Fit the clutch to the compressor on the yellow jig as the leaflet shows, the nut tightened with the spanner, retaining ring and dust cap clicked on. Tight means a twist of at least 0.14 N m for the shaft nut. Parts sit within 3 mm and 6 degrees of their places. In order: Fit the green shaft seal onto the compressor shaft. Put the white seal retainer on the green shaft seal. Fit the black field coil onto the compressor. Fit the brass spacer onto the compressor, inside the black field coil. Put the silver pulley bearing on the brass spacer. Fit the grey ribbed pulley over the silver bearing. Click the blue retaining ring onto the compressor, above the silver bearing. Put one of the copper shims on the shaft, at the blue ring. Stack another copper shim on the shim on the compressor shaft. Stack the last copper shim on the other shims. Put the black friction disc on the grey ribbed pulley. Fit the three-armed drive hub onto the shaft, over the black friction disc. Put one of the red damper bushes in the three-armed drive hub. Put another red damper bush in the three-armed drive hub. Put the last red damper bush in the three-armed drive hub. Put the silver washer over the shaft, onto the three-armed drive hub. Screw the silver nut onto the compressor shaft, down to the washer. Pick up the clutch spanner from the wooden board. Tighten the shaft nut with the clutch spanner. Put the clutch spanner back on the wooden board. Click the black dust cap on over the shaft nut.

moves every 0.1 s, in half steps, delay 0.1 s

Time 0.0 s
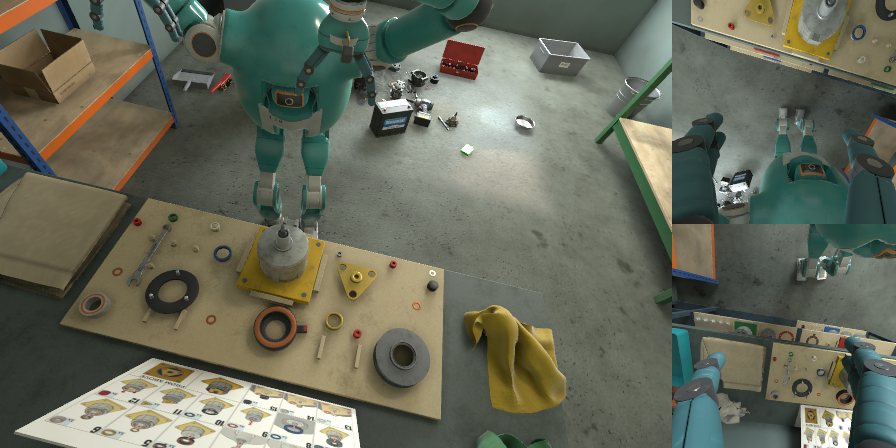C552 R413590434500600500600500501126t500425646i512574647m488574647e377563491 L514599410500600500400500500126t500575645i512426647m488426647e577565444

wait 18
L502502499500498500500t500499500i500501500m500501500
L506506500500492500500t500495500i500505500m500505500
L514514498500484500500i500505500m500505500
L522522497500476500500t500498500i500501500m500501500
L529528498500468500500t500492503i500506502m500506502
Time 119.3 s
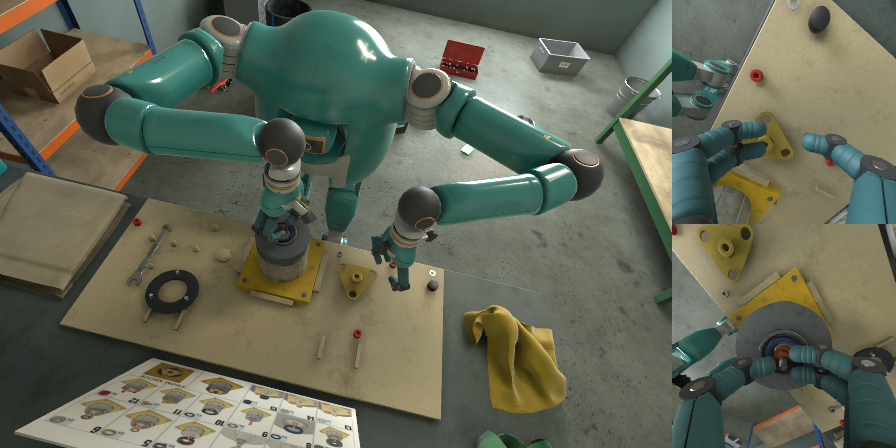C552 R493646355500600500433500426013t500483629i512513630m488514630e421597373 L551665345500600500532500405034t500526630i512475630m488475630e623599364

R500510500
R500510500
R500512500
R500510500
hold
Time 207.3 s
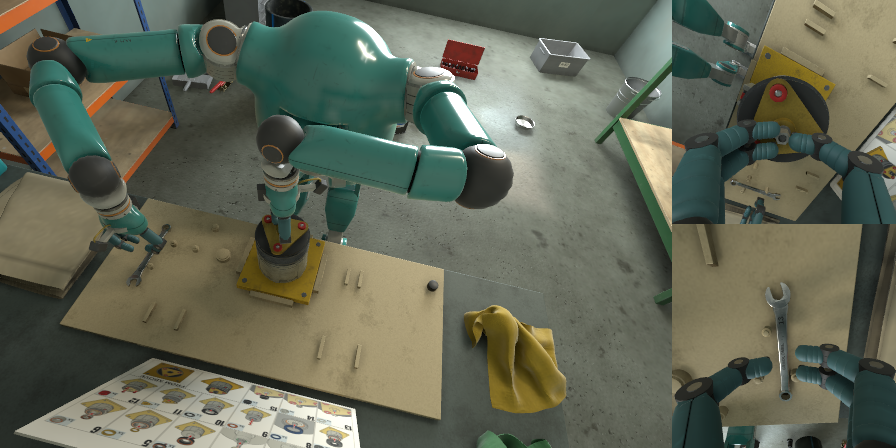C552 R413675355500600500402500522022t500480630i512519631m488519631e375607420 L492644355500600500538500407007t500513630i512489630m488488630e566583343

L501504502500484500500i500499500m500504501
L500504500500540500500i500499500m500504501
L498502499500586500500m500505500
L498500499500606500500t500498499i500501499m500500499e495512497
L498500501500608500500t500496499i500504499m500501499
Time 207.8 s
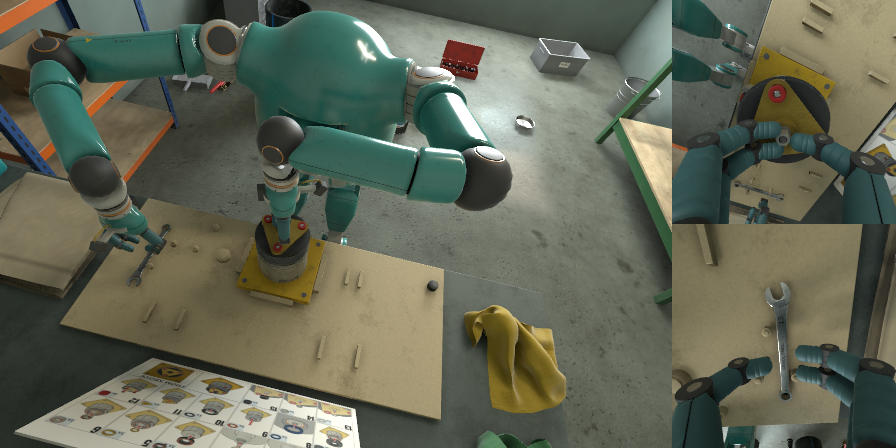C552 R413675355500600500402500522022t500480630i512519631m488519631e375607420 L492644356500600500497500400006t500514629i512489631m488494631e566585342

L500500500500608500500t500495498i500506498m500502498
L499502498500608500500
L498502501500610500500t500495498i500505498m500503499
L498500501500610500500i500505498m500503499
L498500501501610502500e498510499
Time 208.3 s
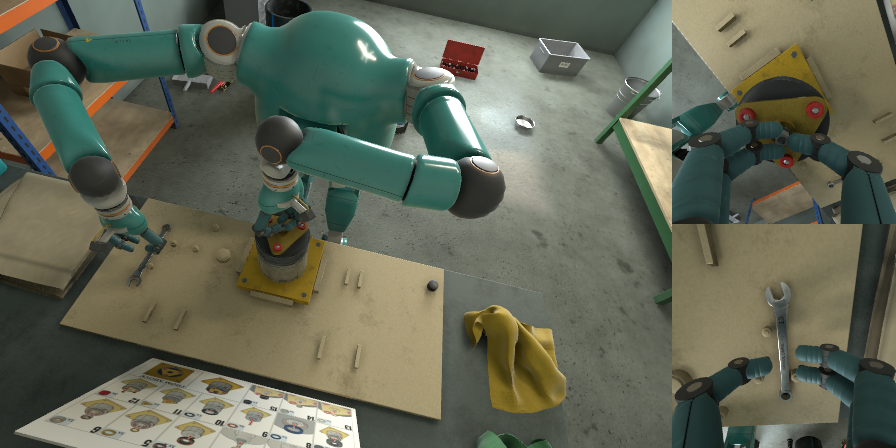C552 R413675355500600500402500522022t500480630i512519631m488519631e375607420 L492644356500600500414500449002t500511629i512490631m488494630e565590342

L498500501501608502500i500506497
L500502500500608500500m500503498
L500502500500610500500
L500500500500608500500
L500500500501608502500
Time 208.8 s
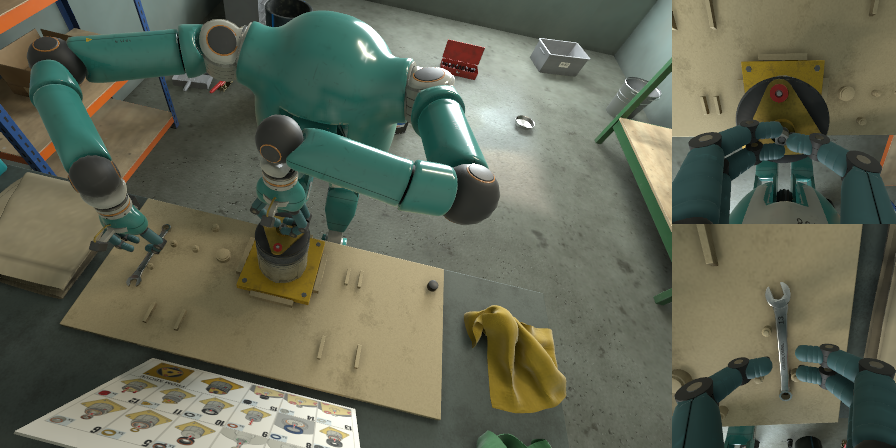C552 R413675355500600500402500522022t500480630i512519631m488519631e375607420 L492644356500600500411500546002t500511629i512490631m488494630e565593341

L500502500501608502500
L500500500500610500500e502504499
L500500500500610500500
L498502499502608499500
L498502499502610499500
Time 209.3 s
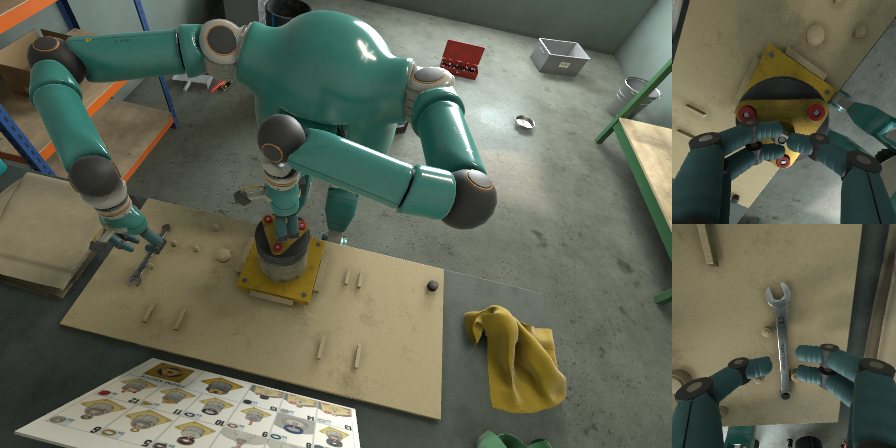C552 R413675355500600500402500522022t500480630i512519631m488519631e375607420 L492645356500600500491500600002t500511629i512491631m488494630e565596341

L498500499501608502500
L498500499501608502500
L498500499500610500500
L498500501500610500500
L498500501500610500500
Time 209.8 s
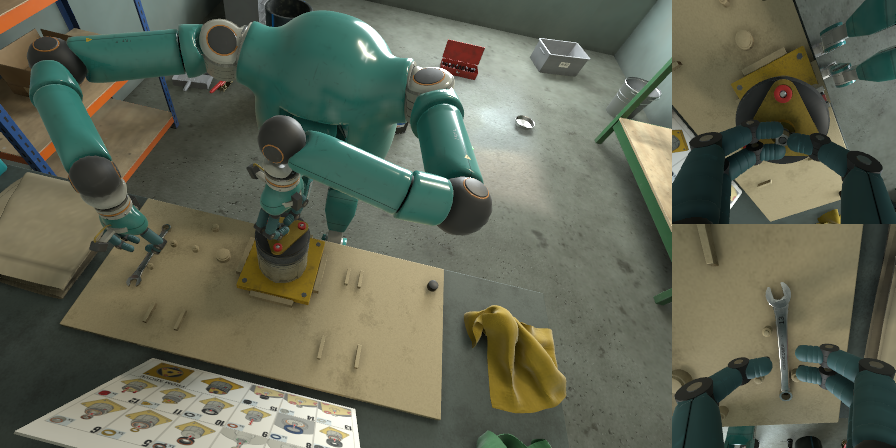C552 R413675355500600500402500522022t500480630i512519631m488519631e375607420 L493645356500600500579500561002t500512629i512491631m488494630e565599340

L498500501502608499500
L498500501502600499500e500502500
L498500501500564500500
L498500501500526500500
hold
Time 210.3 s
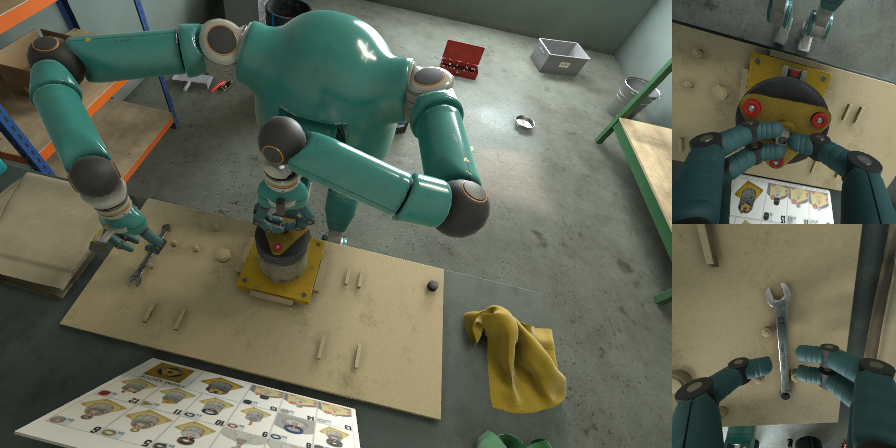C552 R413675355500600500402500522022t500480630i512519631m488519631e375606420 L493645356500600500600500496002t500512629i512491631m488494630e565600340

hold
L499498502t500497498i500504498m500502499
L497494503t500499500i500501500m500501500
L497496503t500501500i500499500m500499500
L497498503500492500500t500502500i500498500m500498500
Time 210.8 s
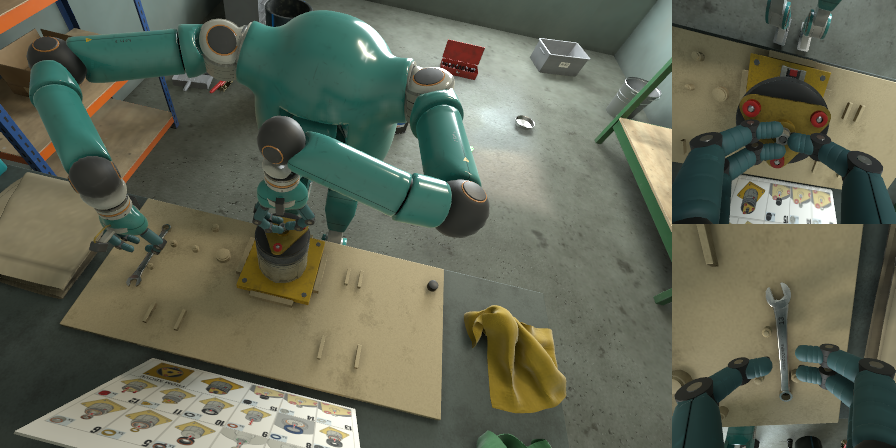C552 R413675355500600500402500522022t500480630i512519631m488519631e375606420 L492644356500600500600500496003t500513630i512491631m488494630e564600340

L499500502500454500500t500503499i500496499m500496499
L499500502500414500500t500504500i500495500m500495500
L499500504500394500500t500503499m500495500
L499500502499390498500t500502500
L500500500499390498500t500499500m500497500
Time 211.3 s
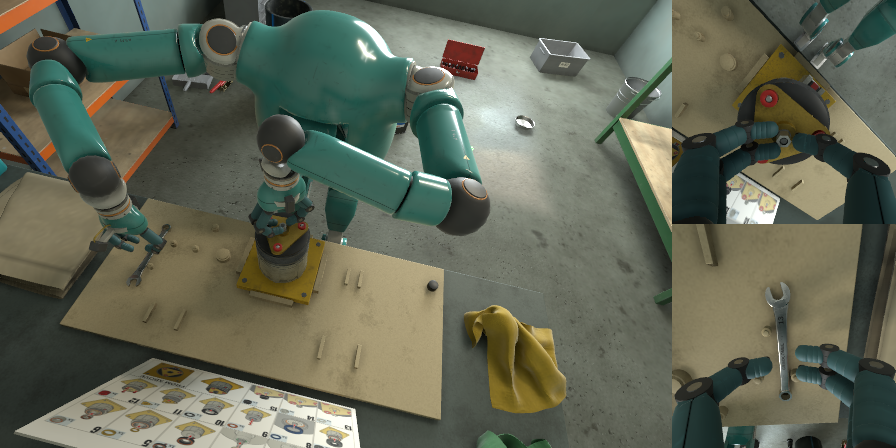C552 R413675355500600500402500522022t500480630i512519631m488519631e375606420 L492644356500600500577500564013t500517629i512486631m488488630e564598341

L500500500500392500500i500499500
L500500500500392500500m500498500
L498500501500390500500e502482501
L498500501500390500500m500499501
L500500500499392498500m500499501
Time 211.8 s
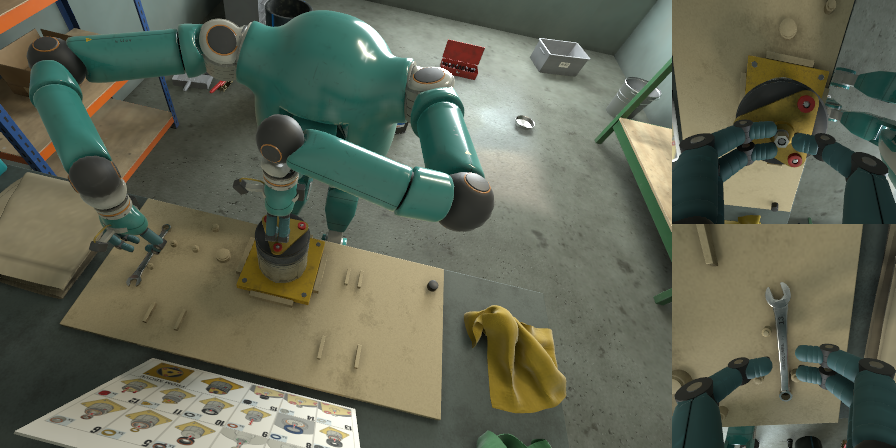C552 R413675355500600500402500522022t500480630i512519631m488519631e375607420 L492644356500600500488500599013t500516629i512485631m488486630e565595341

L499500498499392498500
L498500499500390500500
L500500500500390500500
L500500500500392500500
L499500498499390498500
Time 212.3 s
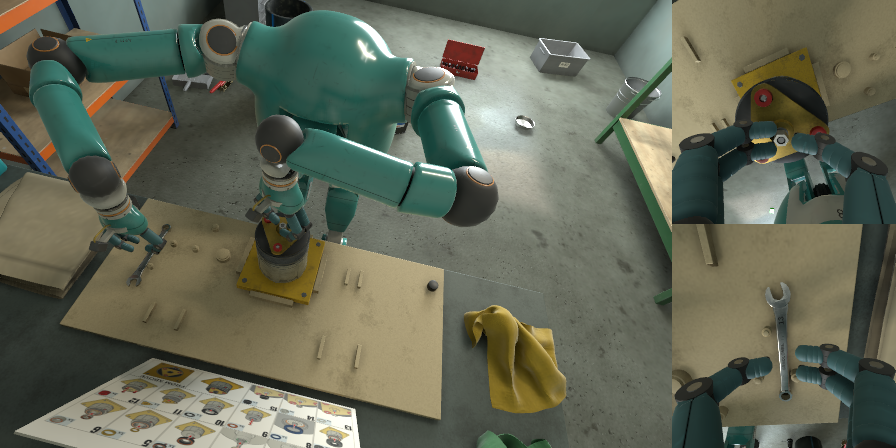C552 R413675355500600500402500522022t500480630i512519631m488519631e375606420 L492644356500600500410500543014t500516629i512485631m488486631e565593341

L499500498499390498500
L499500498500390500500e503478503
L500500500498392501500
L500498500500392500500
L500498500500390500500
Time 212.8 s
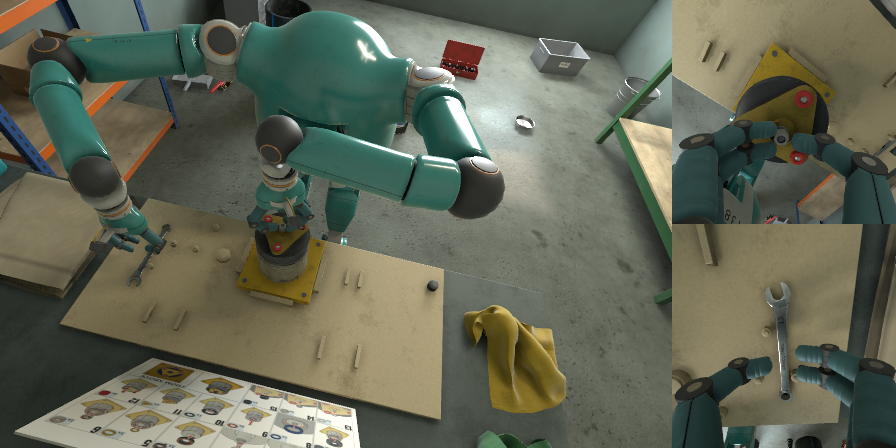C552 R413675355500600500402500522022t500480630i512519631m488519631e375607420 L491644356500600500416500446014t500516629i512485631m488486631e565588342

L501500498499392498500
L502502499499392498500
L502500499500390500500
L502500499500390500500t500496500i500505500m500504500
L502500499500392500500t500495500m500505500
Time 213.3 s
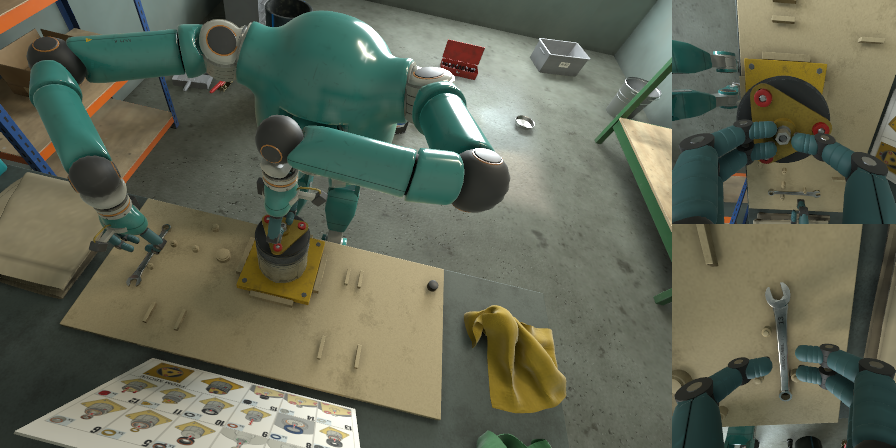C552 R413675355500600500402500522022t500480630i512519631m488519631e375607420 L492644356500600500501500400012t500515629i512486631m488486631e566585342

L500500500500400500500i500505500m500505500e504478505
L501500502500436500500t500502500i500506500m500505500
L501502502500482500500t500502500i500501500m500505500
L498502501500540500500m500505500
L498502499500586500500t500497499i500501499m500500499
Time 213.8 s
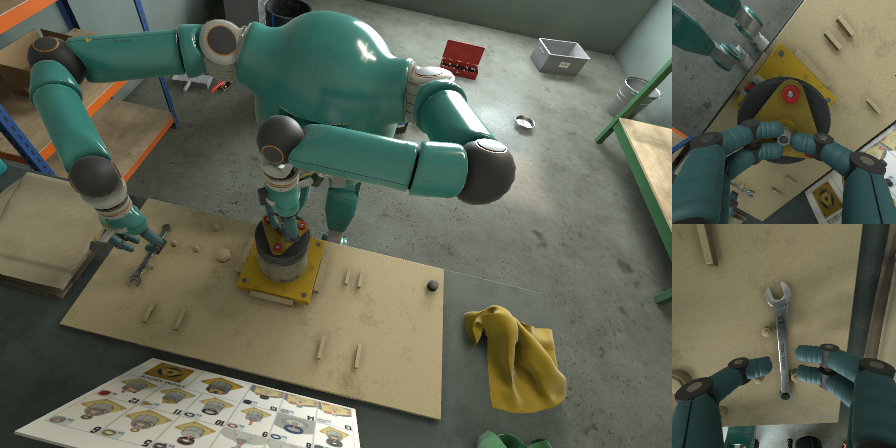C552 R413675355500600500402500522022t500480630i512519631m488519631e375607420 L492644356500600500535500406006t500515630i512491631m488494631e566583343

L498502499500606500500t500495498i500503498m500500498
L500502500500608500500i500504498
L498500501500610500500i500505497m500501499
L498500501500610500500t500496498i500506497
L498500501501608502500
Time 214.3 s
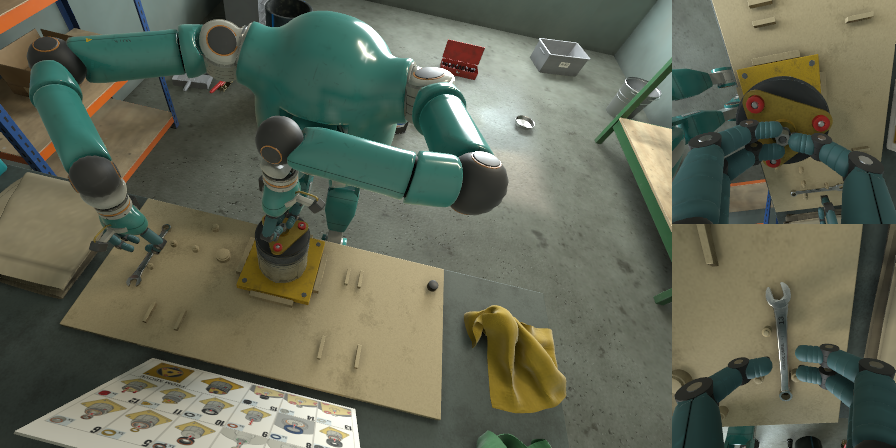C552 R413675355500600500402500522022t500480630i512519631m488519631e375607420 L492645356500600500441500419004t500513629i512490631m488494629e565588342

L498500501501608502500
L498500501500608500500t500496498i500507496m500503499e498508499
L498500501500610500500
L498500501500610500500t500496498
L498500501500608500500i500508496
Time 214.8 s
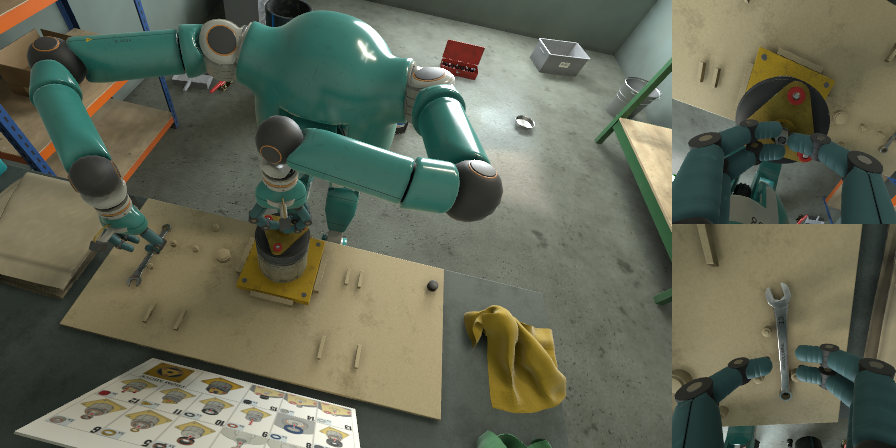C552 R413675355500600500402500522022t500480630i512519631m488519631e375607420 L492645356500600500400500507003t500512629i512490631m488494629e565591341

L498500501501608502500
L498500501501608502500
L498502501500610500500
L498500501500610500500e498506499
L498500501500610500500
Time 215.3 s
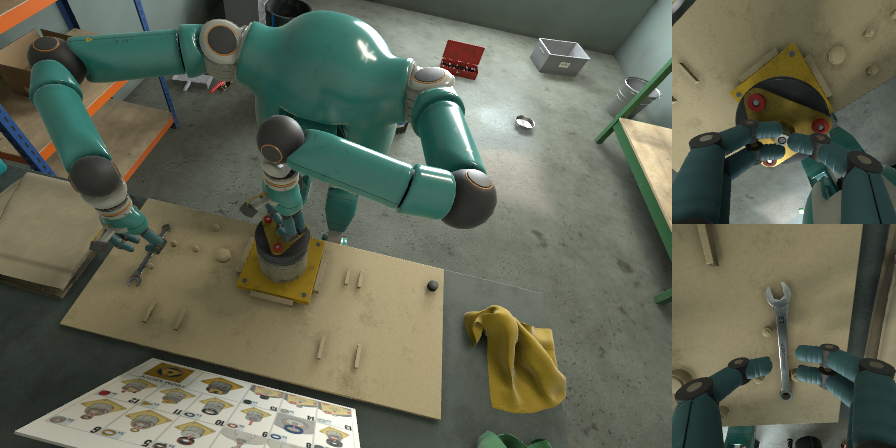C552 R413675355500600500402500522022t500480630i512519631m488519631e375607420 L492645356500600500452500588003t500512629i512490631m488494629e565595341

L498500501500608500500m500501500
L498500501502608499500
L498500501502610501500
L498500501501610502500
L498500501500610500500e498506501
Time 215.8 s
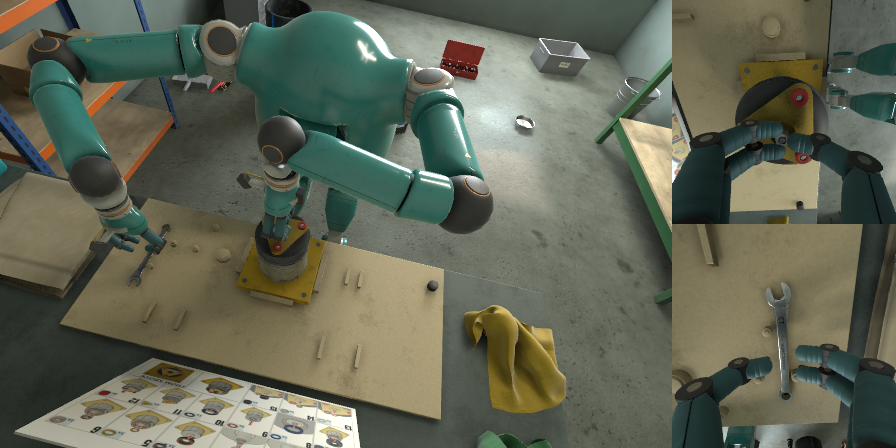C552 R413675355500600500402500522022t500480630i512519631m488519631e375607420 L492645356500600500549500587002t500512629i512491631m488495629e565598340

L498502501500610500500
L498502501500610500500
L498500501500610500500
L498500501502602499500
L498500501502564499500
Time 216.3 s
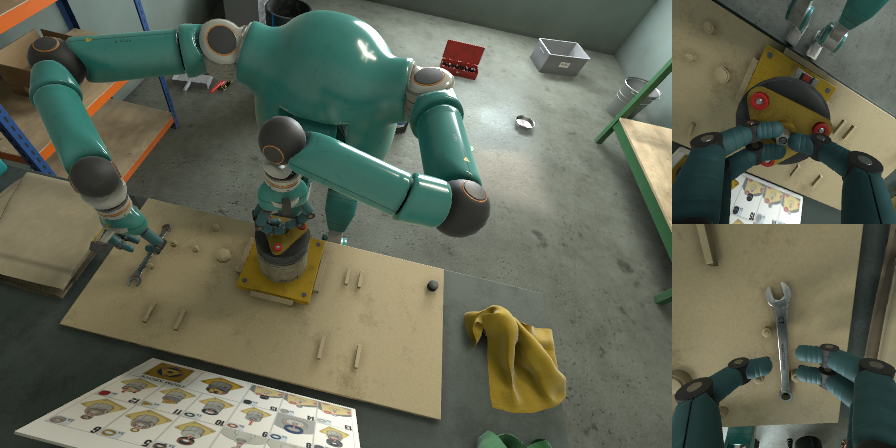C552 R413675355500600500402500522022t500480630i512519631m488519631e375607420 L492645356500600500600500507002t500512629i512491631m488495629e565600340

L499500502500524500500
hold
hold
L499498502t500497498i500505496
L499496502t500499499i500502499
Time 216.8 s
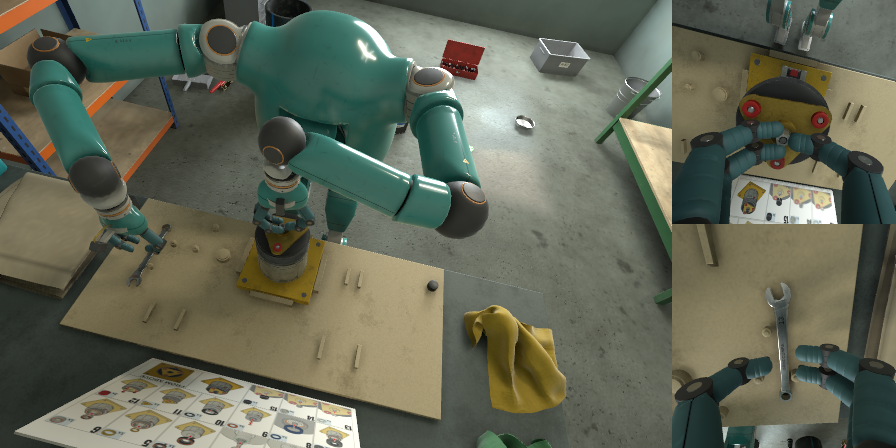C552 R413675355500600500402500522022t500480630i512519631m488519631e375606420 L492645356500600500600500496002t500513629i512491631m488495629e565601340

Lt500501500i500499500m500499500
L499498502500492500500t500502500i500498500m500498500
L499500502499454498500t500503500i500496500m500496500
L499500502499414498500t500504500i500495500m500495500
L499500502500396500500e500486500
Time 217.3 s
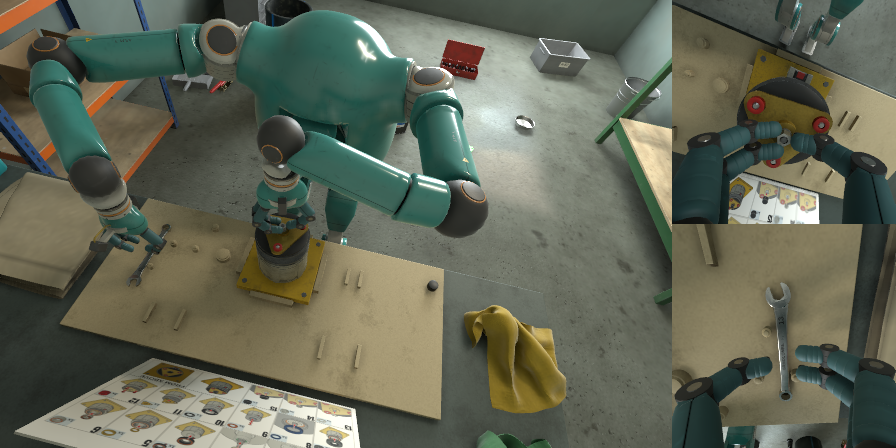C552 R413675355500600500402500522022t500480630i512519631m488519631e375606420 L492644356500600500596500528010t500516630i512488631m488491630e564600340

L501500502500392500500t500500499m500497500
L501500502500390500500t500499500m500499500
L500500500500390500500t500499500
L498500501500390500500m500501499
L498500501500392500500
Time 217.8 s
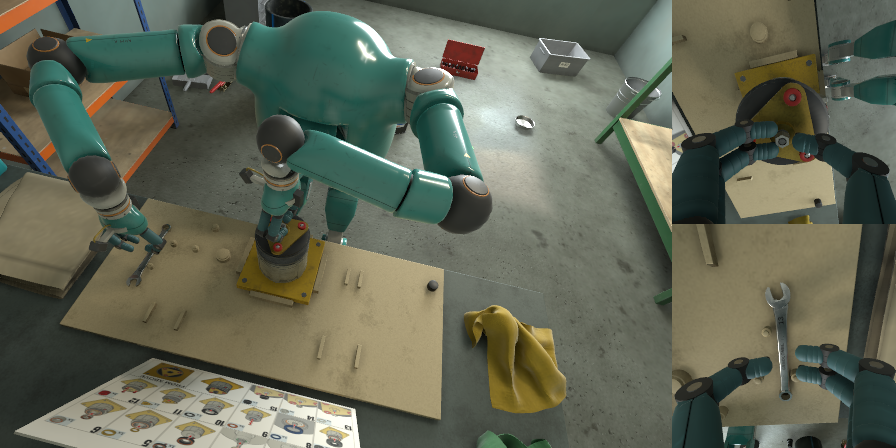C552 R413675355500600499402500522022t500480630i512519631m488519631e375607420 L492645356500600500528500596013t500517629i512486631m488488630e565597340

L498500501499392498500e501484502
L500500500499392498500m500502499
L498498501498390501500
L498500501500390500500
L499500498500392500500
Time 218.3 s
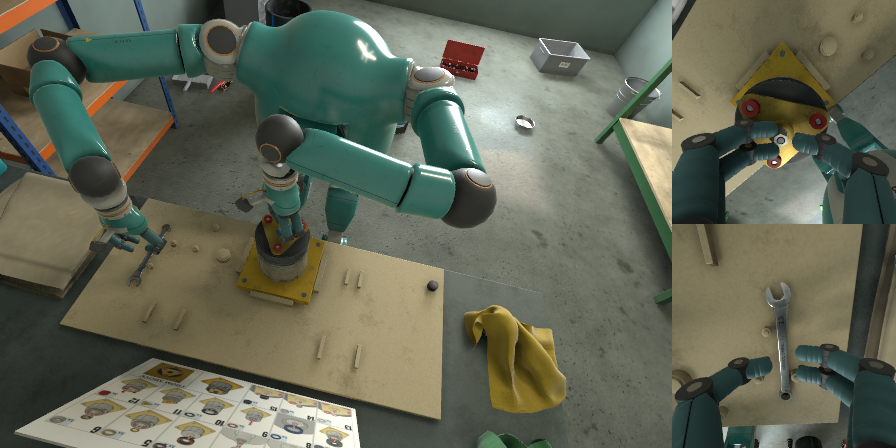C552 R413675355500600500402500522022t500480630i512519631m488519631e375607420 L492644356500600500434500575012t500517629i512486631m488489629e565594341

L499500498500390500500
L498500501500390500500e501482502
L498500501499390498500m500501500
L499500498499392498500
L501500498500392500500i500499500m500497501
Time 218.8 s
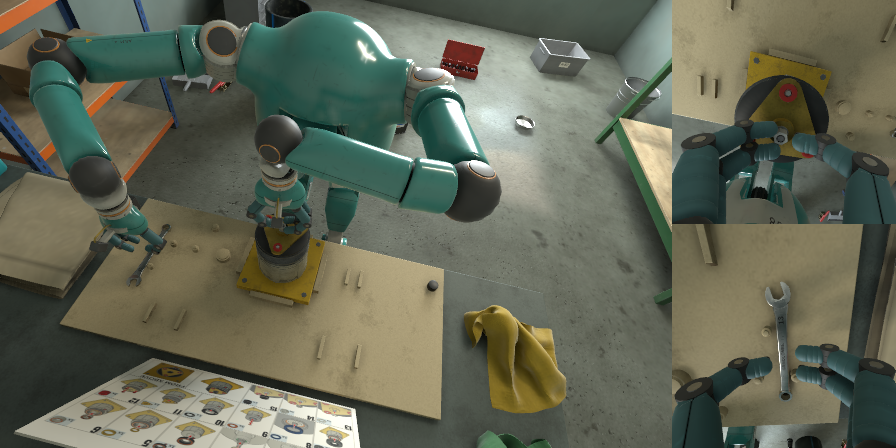C552 R413675355500600499402500522022t500480630i512519631m488519631e375607420 L491644356500600500401500484012t500517629i512486631m488490629e565590341

L501500498500390500500m500496501
L502500499500392500500
L500500500499392498500
L502500499499392498500i500500499e499482504
L502500499500390500500
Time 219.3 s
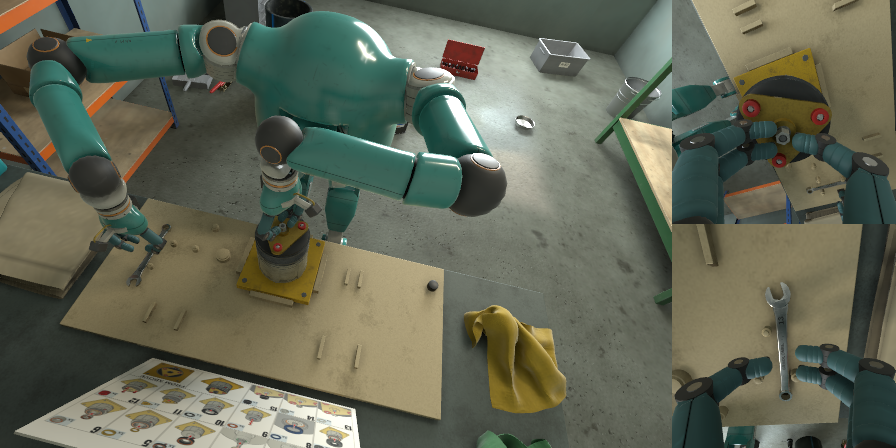C552 R413675355500600500402500522022t500480630i512519631m488519631e375607420 L492645356500600500460500408014t500517629i512485631m488486630e565586342

L502500499500390500500t500495500i500505499m500504500
L502500499500392500500i500505500
L500500500500400500500t500495500i500505500m500504500e500476506
L501502502500436500500t500501499i500505500m500504500
L501502502500482500500t500502499i500501500m500504500
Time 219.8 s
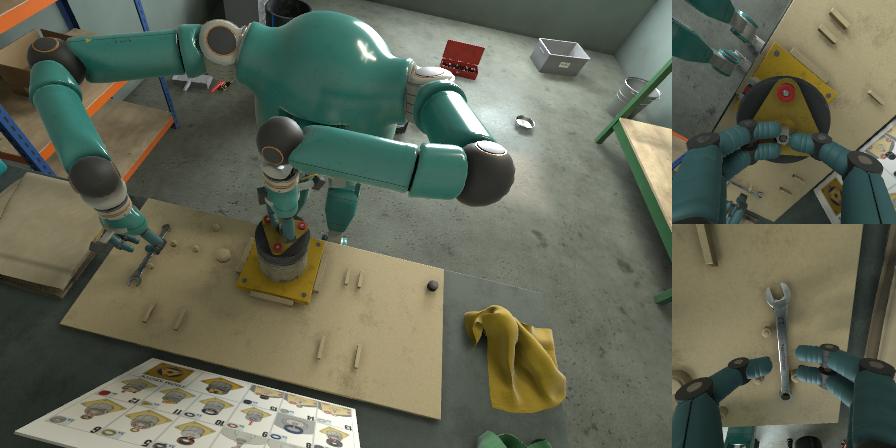C552 R413675355500600500402500522022t500480630i512519631m488519631e375607420 L492645355500600500546500411006t500514630i512490631m488490630e566582343

L501502502500540500500i500499500m500504501
L498502501500586500500t500499500i500501500m500499500
L498502501500606500500t500497499i500502499m500500499
L500500500500608500500t500495498i500504498m500501498
L498500499500610500500t500494497i500506497m500503498
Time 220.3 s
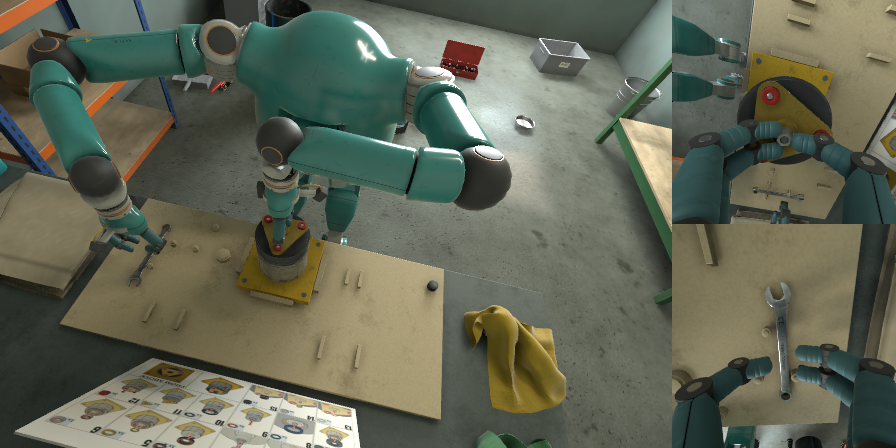C552 R413675355500600500402500522022t500480630i512519631m488519631e375607420 L492645356500600500478500403005t500514629i512491631m488493630e566585342

L498500501500610500500
L496500501501608502500
L496500501501608502500i500505498
L497500503500608500500t500496499
L497500503500610500500m500503499e498506499
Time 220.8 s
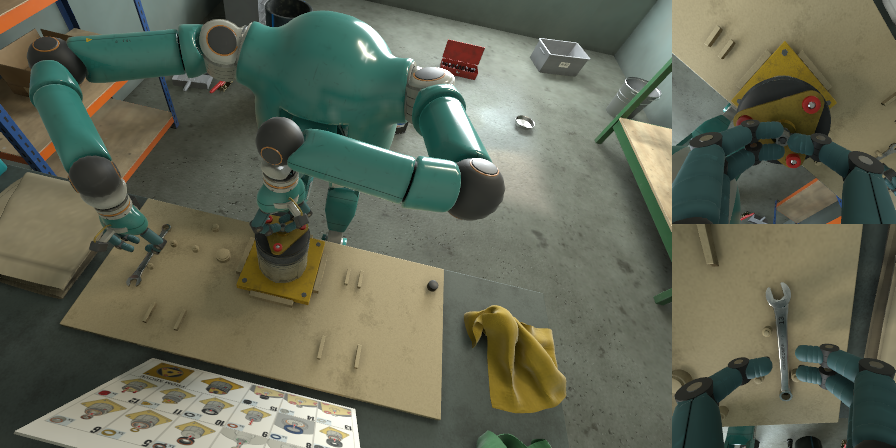C552 R413675355500600500402500522022t500480630i512519631m488519631e375607420 L492645356500600500406500467003t500512628i512491631m488493629e565590341

L497500503501608502500t500496498
L499500502501608502500
L499502502500610500500
L499502502500610500500
L499502502501608502500
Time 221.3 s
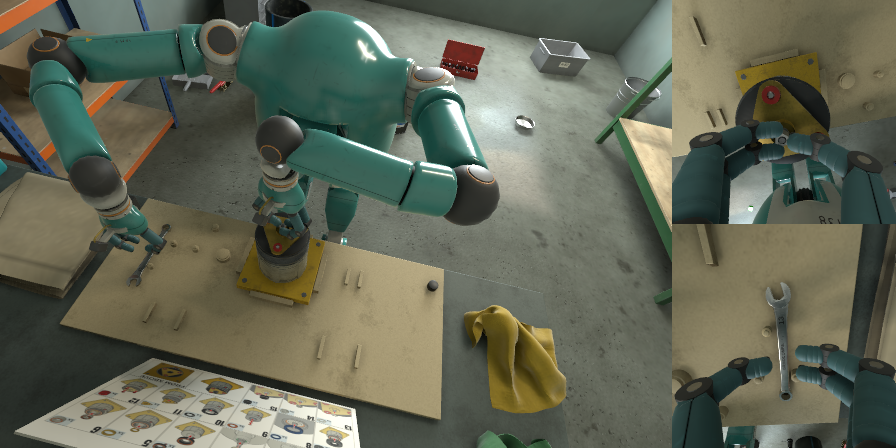C552 R413675355500600500402500522022t500480630i512519631m488519631e375607420 L492645356500600500422500562002t500512629i512491631m488493630e565593341

L499502502501610502500
L498502501500610500500
L498502501500610500500e496506499
L498502501502608499500
L498500501502608499500
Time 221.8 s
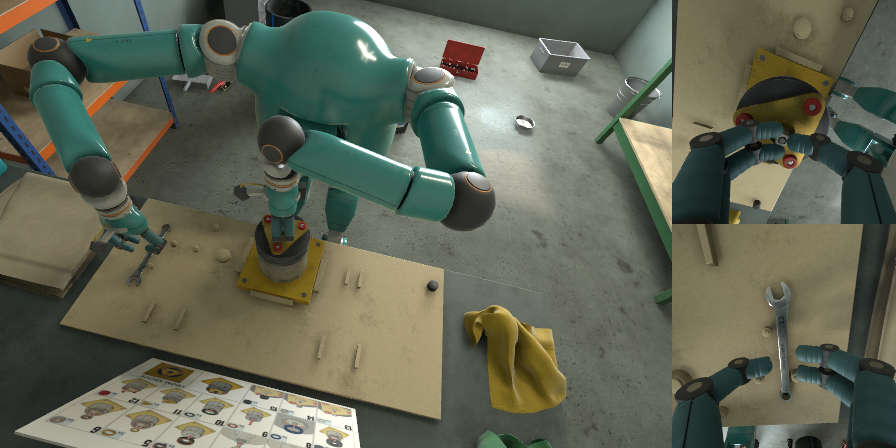C552 R413675355500600500402500522022t500480630i512519631m488519631e375607420 L492645356500600500510500599002t500512629i512491631m488494629e565596341

L498500501500610500500
L498502501501610502500
L498500501502608501500
L498500501502610499500
L496500501500610500500e498504501
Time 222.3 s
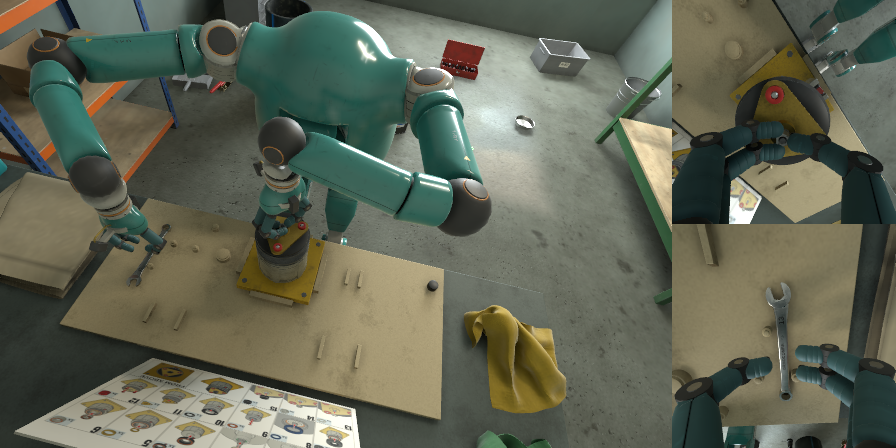C552 R413675355500600500402500522022t500480630i512519631m488519631e375607420 L492645356500600500590500544002t500512629i512491631m488494629e565600340

L499500502500602500500
L499500502500564500500
L499500502500524500500
hold
hold
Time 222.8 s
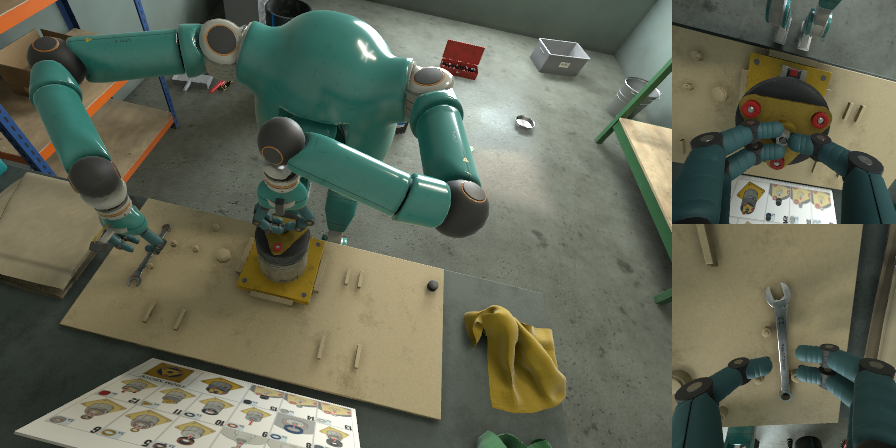C552 R413675355500600500402500522022t500480630i512519631m488519631e375606420 L492645356500600500600500496002t500512629i512491631m488494629e565600340

L499498502t500497499i500504498
L497496505t500499500i500502500m500501500
Lt500501500i500499500m500499500
L497498505500492500500t500502500i500498500m500498500
L497500505500460500500t500503499i500496499m500496499
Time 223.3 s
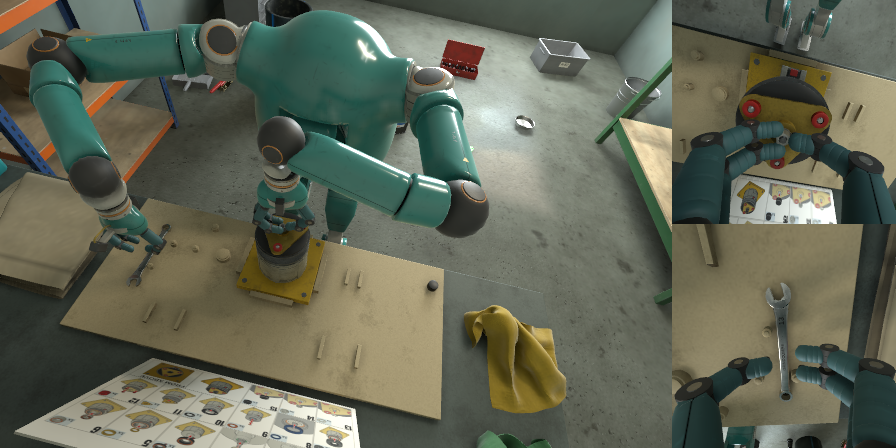C552 R413675355500600500402500522022t500480630i512519631m488519631e375606420 L492645356500600500600500498005t500514629i512491631m488494630e564600340

L497500505500426500500t500504500i500495500m500495500
L497498505500408500500t500503500m500495500
L499498504500404500500t500501500i500498500m500496500
L501500502500404500500t500499500m500498500
L500500500500406500500e500488500
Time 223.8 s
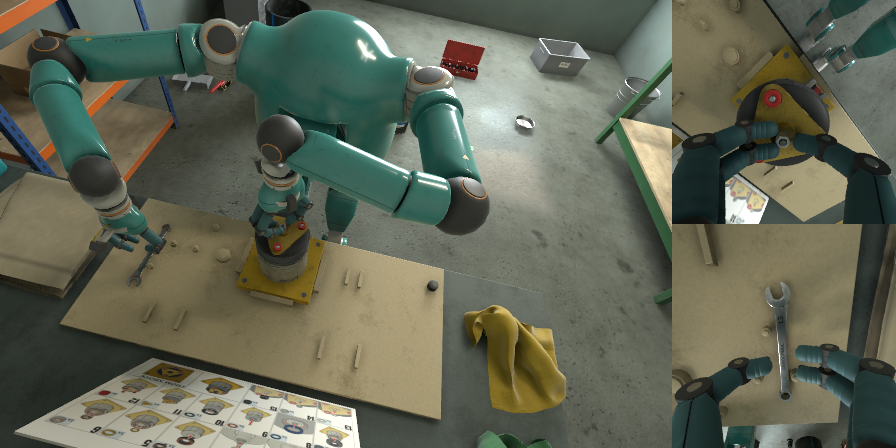C552 R413675355500600500402500522022t500480630i512519631m488519631e375606420 L492645357500600500572500569013t500517629i512486631m488487630e564599341

L500500500500406500500
L500500500500404500500m500501500
L498498501500406500500
L498500501499406498500t500495501i500505500m500503501
L498500501499406498500m500499501
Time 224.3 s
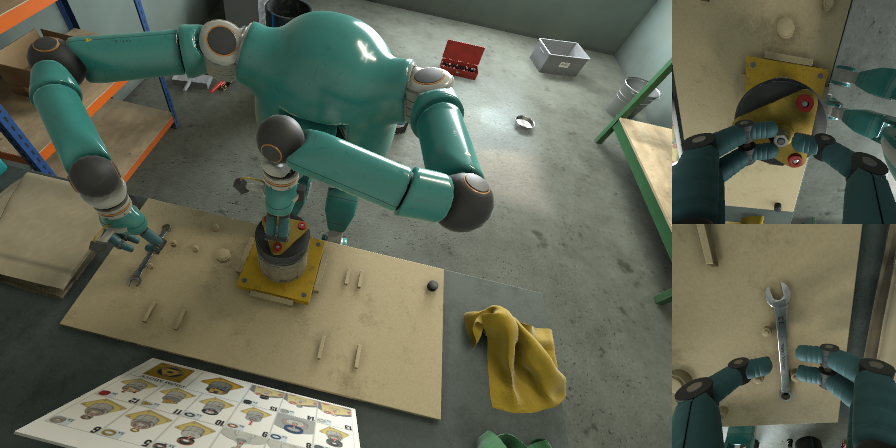C552 R413675355500600499402500522022t500480630i512519631m488519631e375607420 L492645356500600500493500600011t500515629i512487631m488487630e564596341

L498500501500412500500t500495500i500506499e502486501
L500502500500444500500t500496500i500506500
L500504500500486500500t500496500i500501500
L500502500500536500500t500500499i500501499m500502499
L502502501500574500500t500498497i500502497m500504498
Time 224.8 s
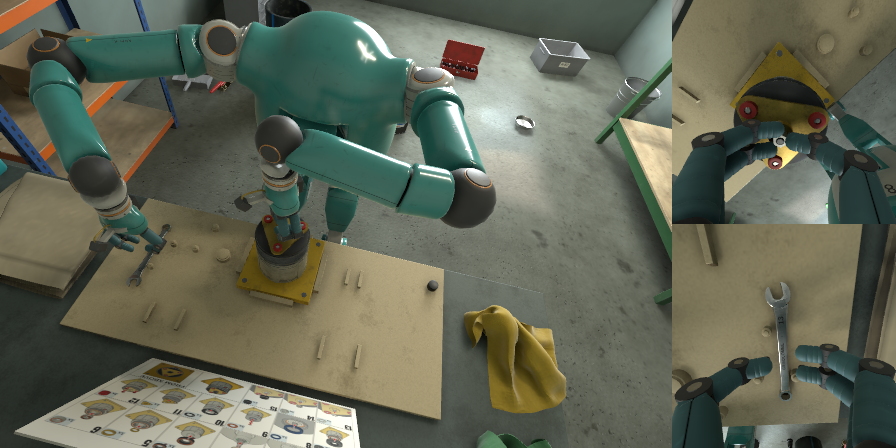C552 R413675355500600500402500522022t500480630i512519631m488519631e375607420 L491645357500600500463500593004t500510630i512491631m488486631e564594341

L502502499500592500500t500497497i500504497m500505498
L502502499501596502500t500498498i500503498m500503499
L500500500501596502500i500502499m500502499
L500500500500594500500
L500500500500594500500e500502500
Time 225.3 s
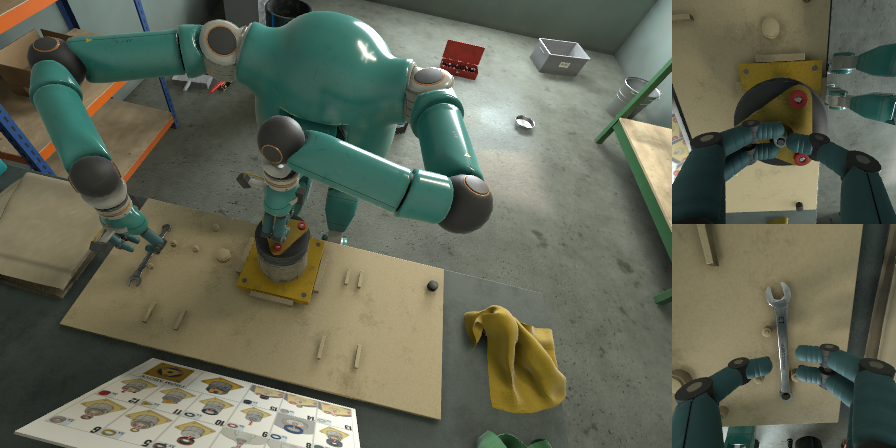C552 R413675355500600500402500522022t500480630i512519631m488519631e375607420 L492645357500600500546500589004t500511629i512492630m488488630e565598340

L499500498501594502500
L498500499501594502500t500496499i500503499
L496500499500594500500t500496498i500505498
L496500501500596500500
L496500501500588500500t500495498i500506497m500499501
